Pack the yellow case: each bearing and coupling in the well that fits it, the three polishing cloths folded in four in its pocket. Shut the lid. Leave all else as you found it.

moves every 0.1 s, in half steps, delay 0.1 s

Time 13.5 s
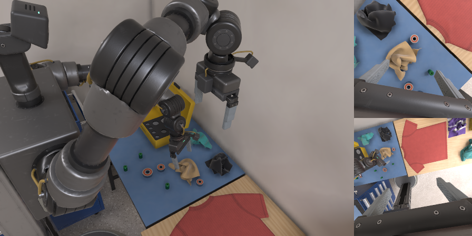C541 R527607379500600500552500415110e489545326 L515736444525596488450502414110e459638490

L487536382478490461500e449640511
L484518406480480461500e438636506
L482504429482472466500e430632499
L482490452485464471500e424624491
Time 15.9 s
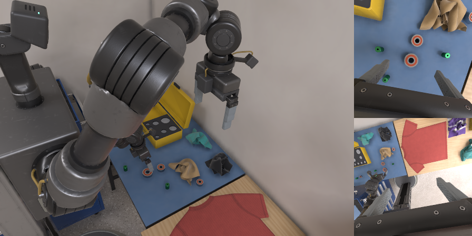C541 R527607379500600500552500415110e489545326 L470743450518598511551500414110e390722454

L500500500
L500500500
hold
L500502500500500500486
L502520501
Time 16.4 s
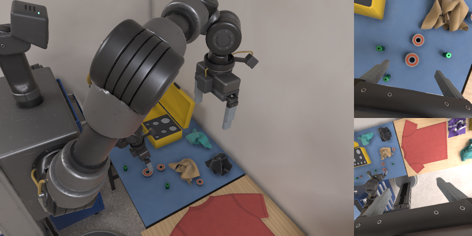C541 R527607379500600500552500415110e489545326 L470743451518598511552500414110e390722454

L503544503500500500469
L503564503
L503572503500500500480
L503570503
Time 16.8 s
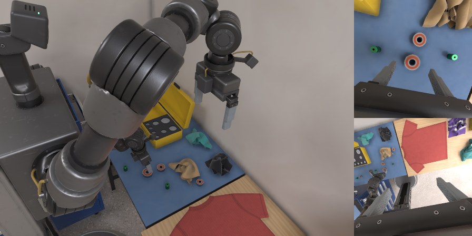C541 R527607379500600500552500415110e489545326 L471755451517598511552500414073e387722455

L505562504
L503550503
L501538502
L500522500
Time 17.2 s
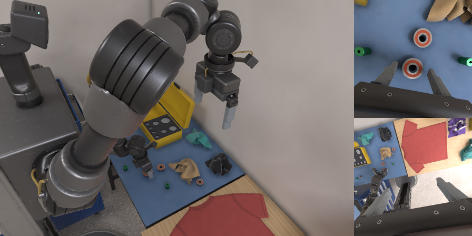C541 R527607379500600500552500415110e489545326 L471766452517598511552500414073e385722456

hold
hold
L500500500
hold
L500500500500500500496
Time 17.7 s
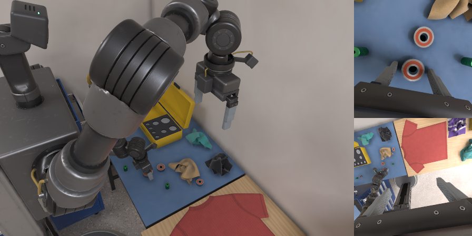C541 R527607379500600500552500415110e489545326 L471767452518598511552500414073e385722456

hold
L500500500500500500496
hold
L500500500500500500496
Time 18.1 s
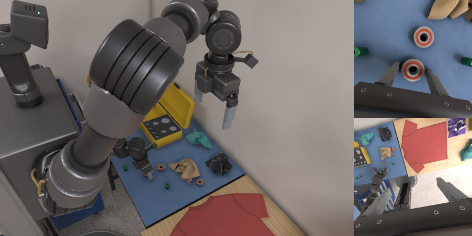C541 R527607379500600500552500415110e489545326 L471767452518598511552500414065e385722456

hold
L500498500500500500496
hold
L500500500500500500496
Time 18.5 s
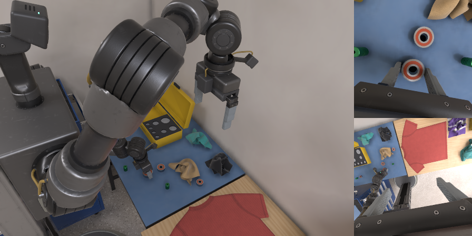C541 R527607379500600500552500415110e489545326 L471767452518598511552500414057e385722456

hold
L500500500500500500496
hold
hold
hold
L500500500500500500496
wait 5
L501472504e503502482
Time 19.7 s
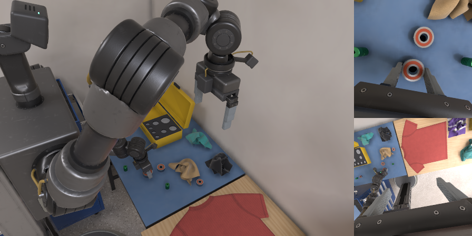C541 R527607379500600500552500415110e489545326 L472767452518598511552500414051e385722456

L502444509
L504422516
L506416522
L511424544500500500500
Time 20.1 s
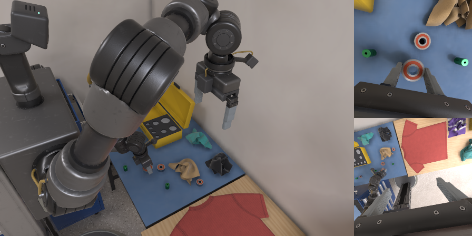C541 R527607379500600500552500415110e489545326 L472756454518598511552500414051e388722451

L515440564
L519464582
L521480589
L522492593
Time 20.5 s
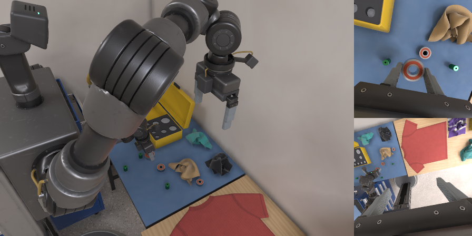C541 R527607379500600500552500415110e489545326 L475745467518598510551500414051e396721450

L522494593
L520494593
L520494593
L522494593
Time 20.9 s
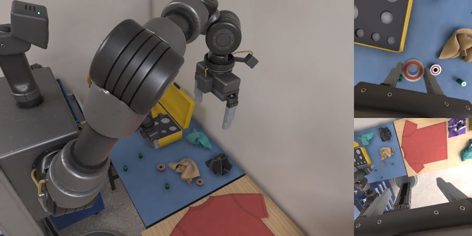C541 R527607379500600500552500415110e489545326 L479744484517598510552500414051e401719454

L522494593
L522492593
L522492593
L522492593
